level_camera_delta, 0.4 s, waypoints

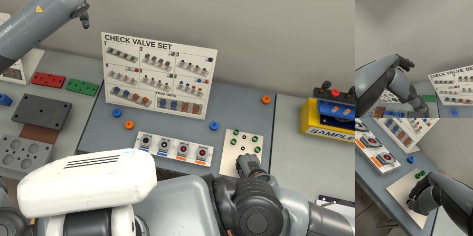R 232 998 248, 0 100 0, -4 0 100, 7, tips 16 35 123, 25 59 125, 6 57 124, -13 40 64. L -243 526 562, 0 100 0, 21 0 -98, 96, tips 17 13 122, 29 -106 123, 6 -107 125, -18 -107 121. Camera 1032, 0 91 42, 100 0 0

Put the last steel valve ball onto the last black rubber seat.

R465466511500479500493t500504499i500497499m500499500r500501498 L500500500
